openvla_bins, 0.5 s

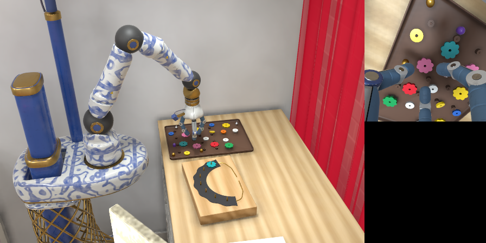R 48 52 1758, 5 85 52, -10 -51 85, 37, tips 0 -26 146, 23 14 146, -23 13 146. Base. Camera 1871, -4 -86 -52

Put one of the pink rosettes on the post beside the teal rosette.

104 108 195 129 132 132 67 128 128 128 128 128 128 128 128 128 128 128 128
